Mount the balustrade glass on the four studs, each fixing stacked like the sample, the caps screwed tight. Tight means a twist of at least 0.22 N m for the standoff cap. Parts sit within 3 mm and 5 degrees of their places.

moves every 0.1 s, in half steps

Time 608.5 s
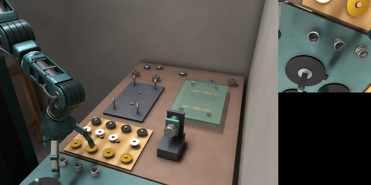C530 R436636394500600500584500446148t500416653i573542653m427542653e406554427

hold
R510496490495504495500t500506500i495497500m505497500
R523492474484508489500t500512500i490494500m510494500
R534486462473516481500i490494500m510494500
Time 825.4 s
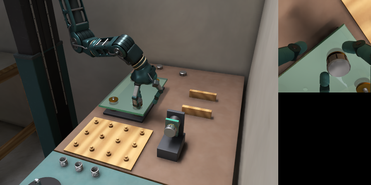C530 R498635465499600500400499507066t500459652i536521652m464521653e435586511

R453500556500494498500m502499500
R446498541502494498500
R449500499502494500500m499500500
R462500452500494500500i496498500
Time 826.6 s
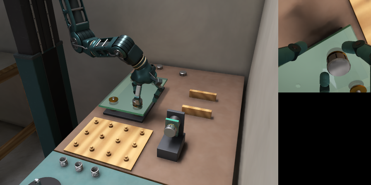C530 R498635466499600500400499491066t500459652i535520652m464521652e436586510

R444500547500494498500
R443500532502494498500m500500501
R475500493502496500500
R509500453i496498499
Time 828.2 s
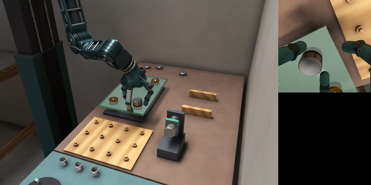C530 R491635458500600500402500481066t500458652i535520652m464521653e433586507

R568500527500492500500t500501500
R553500541500494500500m501499499
R510498547498494500500
R462500550498494500500m505497499
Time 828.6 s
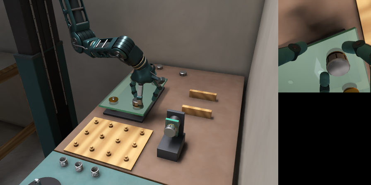C530 R497635467499600500403499476066t500459652i535520652m464521652e436585509

R438500539500494498500m501499500
R437500523502494498500
R454500483502494500500
R480500441500494502500
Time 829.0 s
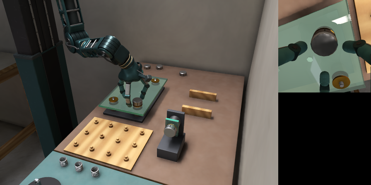C530 R486634467501600500404501471066t500459652i536521653m464521652e429588515

R501502427500492502500
R517502432500492502500
R538500469500494502500
R559498513500494500500t500504500
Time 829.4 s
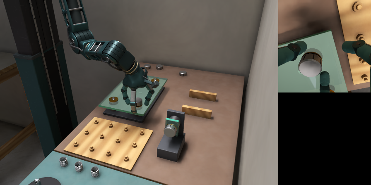C530 R493635458500600500406500465066t500459652i536521653m464521652e436584504

R559498542500494500500t500501500
R545498551500494498500
R503498547498494498500t500499500m506497499
R457500543500494500500
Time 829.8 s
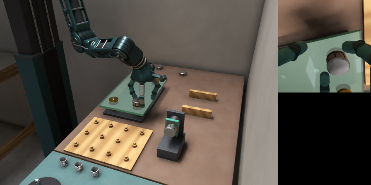C530 R497634468500600500408500461066t500459653i536521653m464521652e437585508

R434502528500494500500
R433502512502494500500
R455500477502494500500
R489498439500494500500
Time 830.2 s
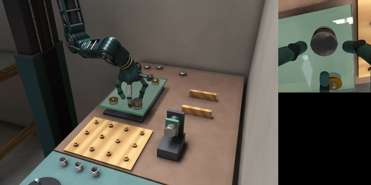C530 R486634466500600500410500456066t500459653i536521653m465520652e431587512

R514500427500494500500
R528502436500494502500
R543502476500494502500t500507499
R555500522500494500500
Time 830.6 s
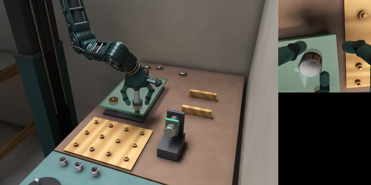C530 R493635458499600501413500452065t500459652i536521653m465520652e438583502

R552498550498494500500t500501500
R538496558498492498500m501499500
R497498548498494498500m506497499
R451502536500494500500
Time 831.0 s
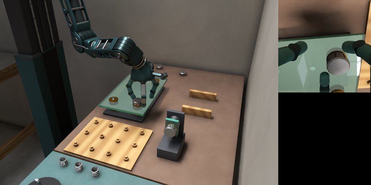C530 R496635469500600499415499447066t500459653i536521653m464521652e438584507

R430502517502494500500m501499500
R433500502502494500500
R463498471502494500500
R497500438500492500500
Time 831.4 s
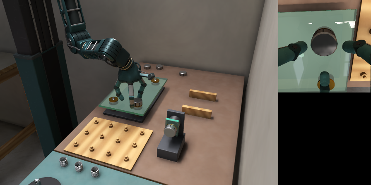C530 R485634465500600500418500443066t500459653i536521653m464521652e432586510

R523500431500492502500
R538500440500494502500
R546502482500496500500t500507499
R551500530500494500500
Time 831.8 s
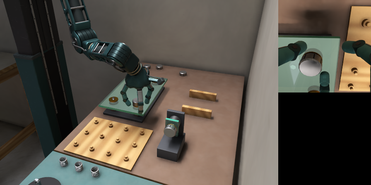C530 R494635458500600501421500438066t500459653i536521653m464521652e440582499

R544498557498494500500t500501500
R529496562498494498500
R489498549498494498500t500499500
R446502529500494500500m505497499
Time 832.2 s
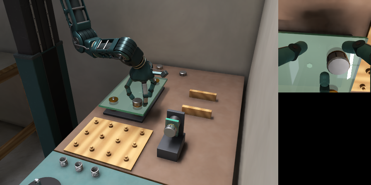C530 R495634470500600499425500434066t500459653i536521653m464521652e439584505

R428502507502494500500m501499500
R433500489502492500500
R466500463502492500500
R507500440500494502500i496498499
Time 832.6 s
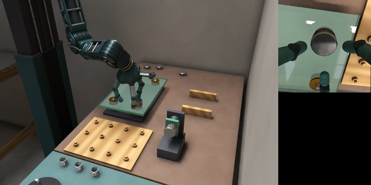C530 R485634464501600500428501430066t500459652i536521653m464521652e434585507

R534500437500494502500i499499500
R546500448498494500500t500502500
R549500487498494500500t500507499
R546500537500494500500
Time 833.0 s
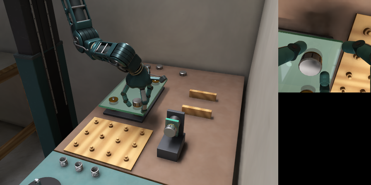C530 R495635458500600500432500427065t500459652i535520653m464521652e442581497

R535498564500494500500t500501500
R518498564500494500500
R487498524m506496499
R457500482m505497499
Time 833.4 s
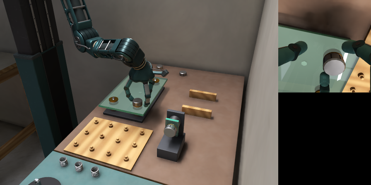C530 R495634467499600500435499424066t500459652i535520653m464521652e441582503

R460502472m501499500
hold
hold
hold
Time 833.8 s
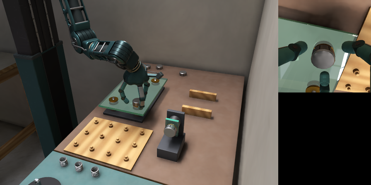C530 R491635464500600500434500425065t500459652i535520653m464521653e439583502

hold
hold
hold
R500500498
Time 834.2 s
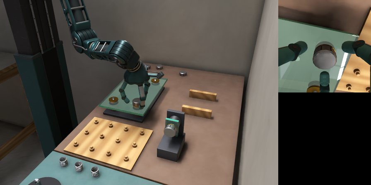C530 R492635464500600500434500425065t500459652i535520653m464521653e439583502

hold
hold
R496500524500496500500
R486500540500494500500
